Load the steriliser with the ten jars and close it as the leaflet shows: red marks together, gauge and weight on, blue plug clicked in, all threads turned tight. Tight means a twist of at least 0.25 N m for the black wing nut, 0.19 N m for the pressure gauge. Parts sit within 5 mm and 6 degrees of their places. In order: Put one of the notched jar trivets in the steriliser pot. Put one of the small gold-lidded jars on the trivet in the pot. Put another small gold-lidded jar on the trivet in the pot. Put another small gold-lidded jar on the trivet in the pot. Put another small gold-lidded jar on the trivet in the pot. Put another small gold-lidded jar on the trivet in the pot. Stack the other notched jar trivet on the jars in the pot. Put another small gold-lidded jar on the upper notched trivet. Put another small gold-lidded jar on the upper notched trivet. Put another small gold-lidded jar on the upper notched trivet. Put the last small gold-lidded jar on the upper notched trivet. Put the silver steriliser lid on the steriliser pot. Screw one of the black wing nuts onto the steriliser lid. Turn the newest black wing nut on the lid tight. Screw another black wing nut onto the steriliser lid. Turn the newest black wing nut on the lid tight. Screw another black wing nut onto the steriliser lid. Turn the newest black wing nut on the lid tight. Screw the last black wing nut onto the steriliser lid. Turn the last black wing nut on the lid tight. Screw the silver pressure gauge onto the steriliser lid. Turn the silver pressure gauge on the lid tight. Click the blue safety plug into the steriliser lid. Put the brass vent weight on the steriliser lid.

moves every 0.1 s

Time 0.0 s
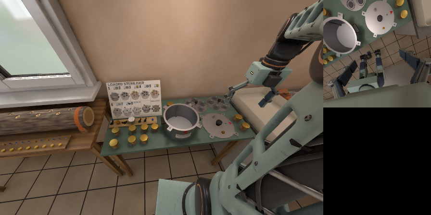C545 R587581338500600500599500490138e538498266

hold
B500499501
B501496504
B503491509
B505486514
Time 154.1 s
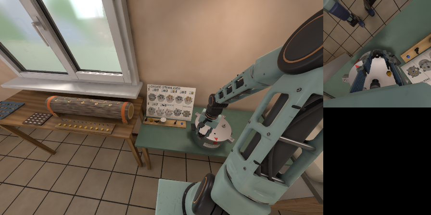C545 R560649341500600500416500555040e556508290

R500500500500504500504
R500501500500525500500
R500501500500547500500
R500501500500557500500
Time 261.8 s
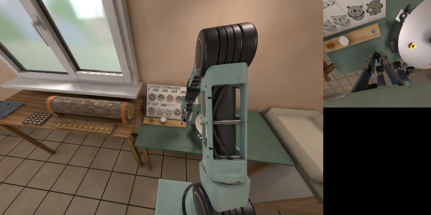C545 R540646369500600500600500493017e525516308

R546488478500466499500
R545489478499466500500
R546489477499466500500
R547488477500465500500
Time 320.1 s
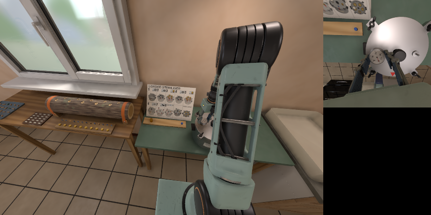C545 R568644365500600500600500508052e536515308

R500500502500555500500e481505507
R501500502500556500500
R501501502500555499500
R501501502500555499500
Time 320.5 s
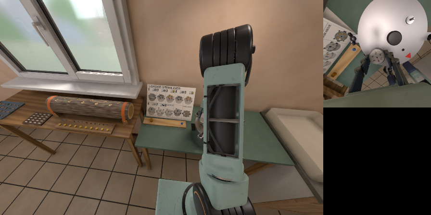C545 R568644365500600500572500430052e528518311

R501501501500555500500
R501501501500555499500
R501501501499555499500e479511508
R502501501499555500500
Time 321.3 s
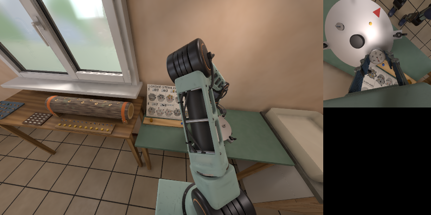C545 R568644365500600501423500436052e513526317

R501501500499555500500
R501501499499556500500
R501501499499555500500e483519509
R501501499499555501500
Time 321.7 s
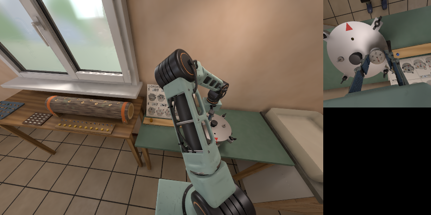C545 R568644365501600501401500515052e505532320

R500501499499555501500
R500501499499543501500
R500501499500522501500
hold
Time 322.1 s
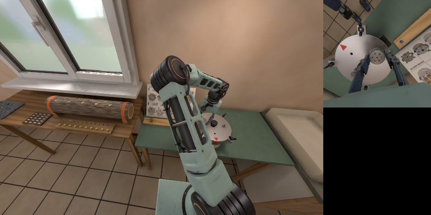C545 R568644365500600500419500559053e501537322

R500500500500503500500
hold
hold
R500500500500502500512
hold
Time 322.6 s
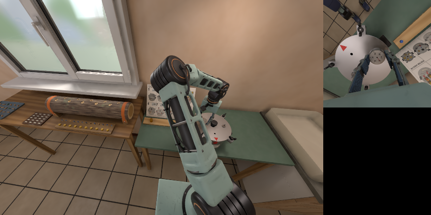C545 R568644365500600500420500560058e501537322

hold
hold
hold
hold
R500490500
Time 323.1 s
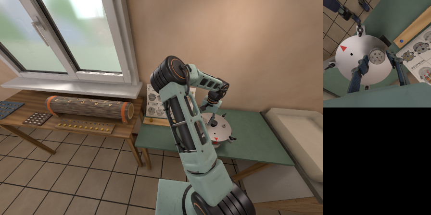C545 R568644365500600500420500560064e501538322

R499479501500498500500e496493493
R493477506500486500500
R487482512500473500464
R483493516499464500500
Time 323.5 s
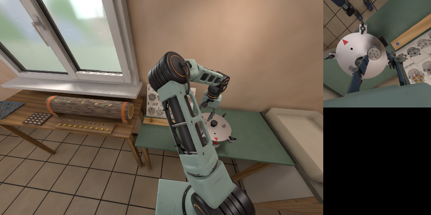C545 R565635368500600500410500543064e500533318

R481503518500460500500
R480509518500459500500
R480509518500459500500
R480509519500458500500e502501502
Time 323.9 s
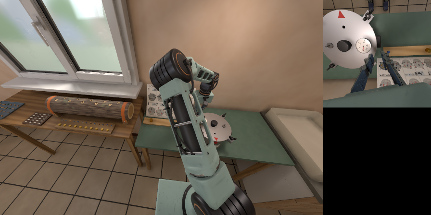C545 R556638376500600499402500482028e501532318

R480510519501458500500e502502503
R480513518501459501500e503503504
R480517517500459501500
R480524518500459500500
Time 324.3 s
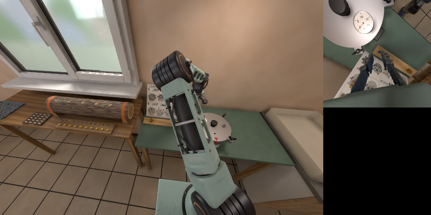C545 R547644384500600499432499427028e503534320

R481532518501460500500
R484541515501467501500
R489547511501476500500
R494550506501486500500
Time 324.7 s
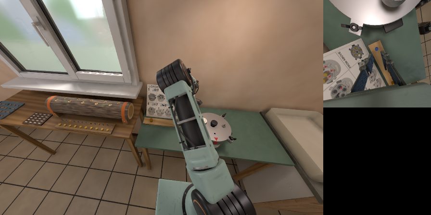C545 R540661390501600499476499403028e505543327

R497546502501494500500
R500534500
R500521500e500513506
R500509501e499506502
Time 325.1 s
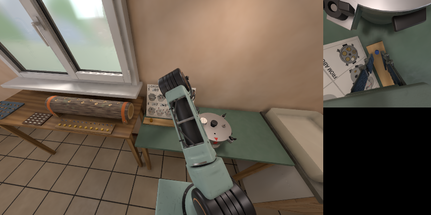C545 R540677391501600499482499402028e506551332

R500503500e500502501
hold
hold
hold
hold
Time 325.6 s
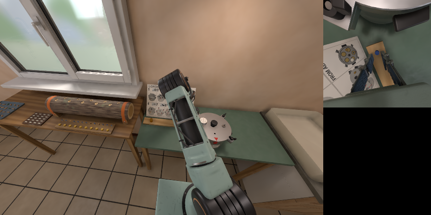C545 R540677391501600500481500402028e506552332

hold
R500508500
R501516500
R501518500
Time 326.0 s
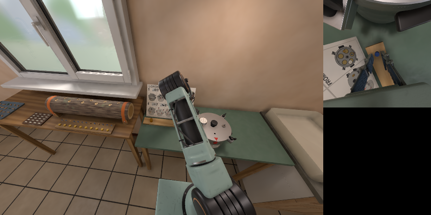C545 R540682391501600500481500402028e506554333

R500515500
R500508500
R500503500
hold
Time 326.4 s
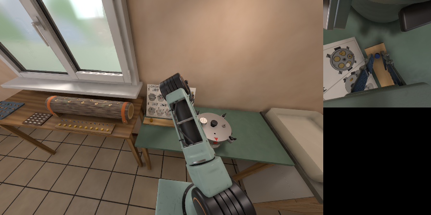C545 R540685391501600500481500402028e507557334

R500500500500500501480
hold
hold
hold
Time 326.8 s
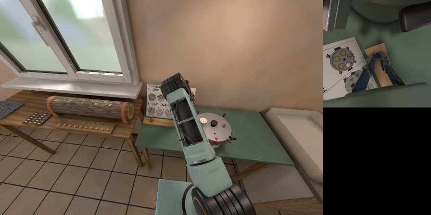C545 R540685391500600500481500402017e507556334

hold
hold
hold
hold
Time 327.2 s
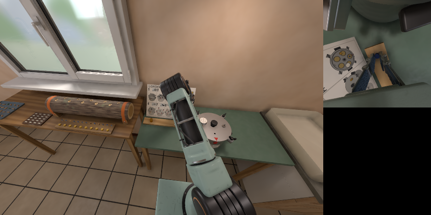C545 R540685391500600500481500402016e507556334

R500489500
R500475500
R500461500
R500451500e493473485
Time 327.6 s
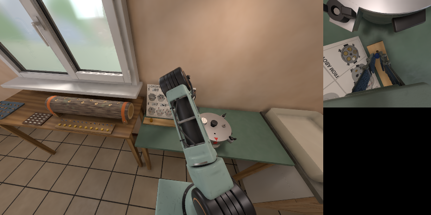C545 R540672391500600500481500402016e507550331

R501446498
R504446495
R510449490
R517452484
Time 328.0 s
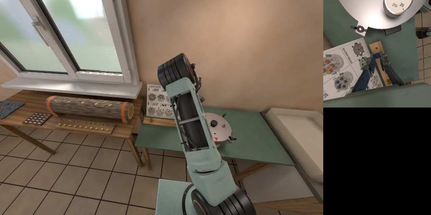C545 R543649388500600500481500402016e506536323

R523458478
R528464472
R532472468
R535479465e512480482
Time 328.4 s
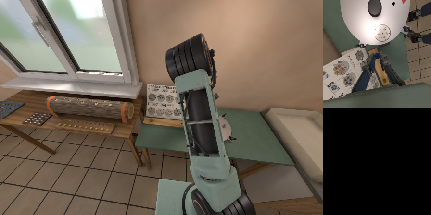C545 R556634375499600501481500402016e511523313

R537483463
R537484463
R538486463
R538491463
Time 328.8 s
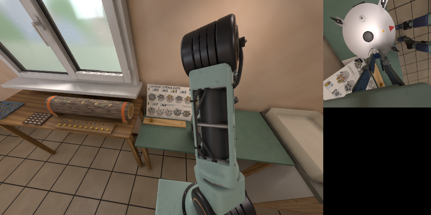C545 R572628359499600500481500402016e518514305

R537504464
R533518468
R523533478
R512541488
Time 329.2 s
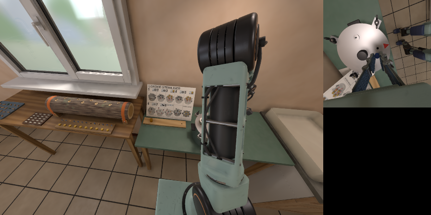C545 R584638347499600499481499402016e527514306

R505534495
R502522498
R500510499
hold
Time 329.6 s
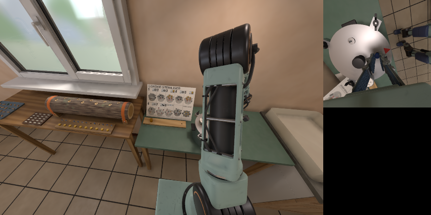C545 R585646346499600500481499402016e530518312

hold
hold
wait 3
R500504500
R501508500
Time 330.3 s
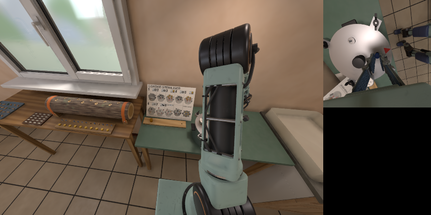C545 R585647346499600500481500402016e530518312

R501508500
R500506500
R500503500
R500501500e497502502
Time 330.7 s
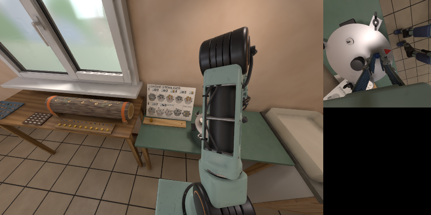C545 R585649346500600500481500402016e531519313

hold
hold
R500503500
R500506500
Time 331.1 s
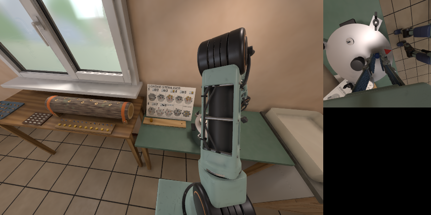C545 R585650346500600500481500402016e530520314

R500507500
R500509500
R500511500
R500512500
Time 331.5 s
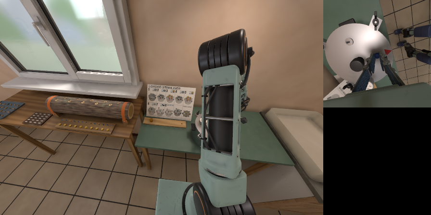C545 R586650346499600500481500402016e531520315

R500512500
R500511500
R500508500
R500504500
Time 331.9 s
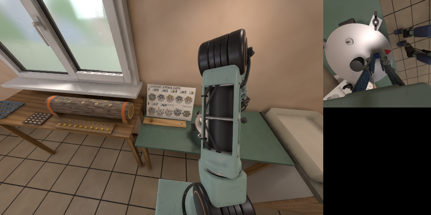C545 R586650346499600500481500402016e531520315

R500500500
R500497500
hold
hold
hold
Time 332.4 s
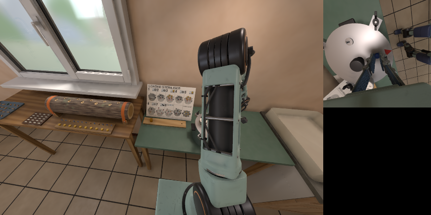C545 R585650346500600500481500402016e530520314

R500499500500500500513
hold
hold
hold
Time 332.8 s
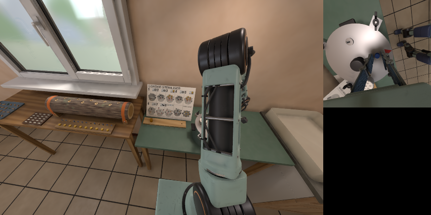C545 R585650346500600500481500402029e530520314

hold
hold
R500490500
R499478501
R495465503500499500500
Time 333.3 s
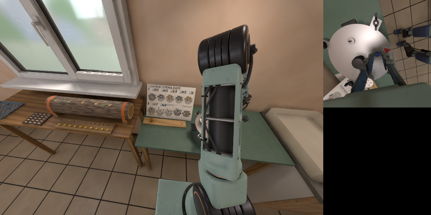C545 R585645346500600500481500402029e529518311

R488459505500497500500
R475466511500494500500
R462480517499492500510
R455495521499491500500e477499495
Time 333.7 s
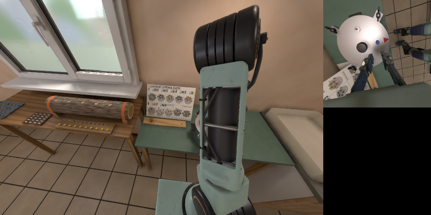C545 R575631351500600500489500401031e522511302

R453506522500490500500
R454510522500490500500
R454510521500490500500
R454511521500490500500
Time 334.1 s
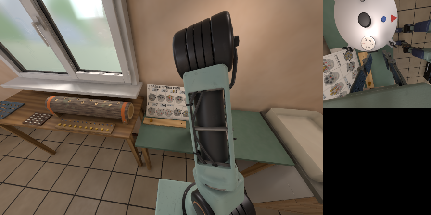C545 R554635360501600500504499400039e513513302

R454511521500490501500
R454510522500490501500
R454510522501490501500
R454511521501490500500
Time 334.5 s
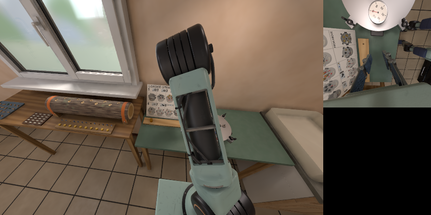C545 R534639370500600499520499402039e505518305

R453511521501490500500e479515507
R453511521500490501500e479517508
R454510521500491501500
R454510522501490500500
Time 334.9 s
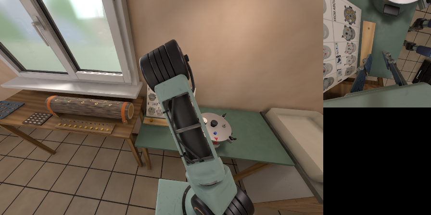C545 R514644379500600499534499406039e496525309

R453511521501490500500
R454511521501490501500
R455511522501490501500
R455513521500491500500
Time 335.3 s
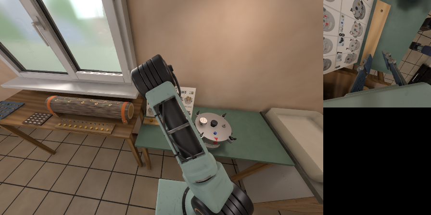C545 R493649388501600500548499412039e489534313

R456517520500491500500
R460526519501491501500
R468534516501493501500
R479540511501496501500
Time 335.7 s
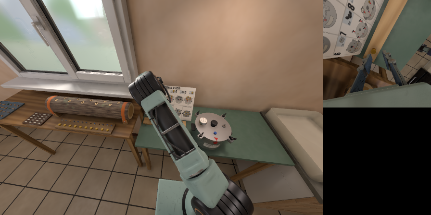C545 R476660396502600499559498419039e484549319

R487542506501497501500
R495532503
R499520501
R501509501
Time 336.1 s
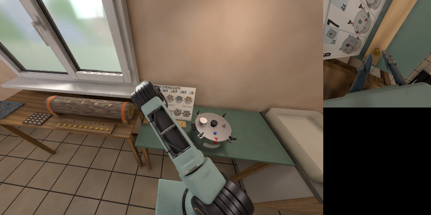C545 R472674398501600499561499421039e482559323

R501503500e497502499
hold
hold
hold
hold
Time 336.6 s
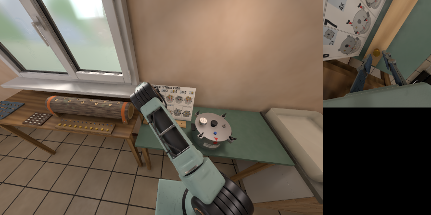C545 R472675398501600500561500421039e481560323

hold
R500506501
R499512501
R499515501
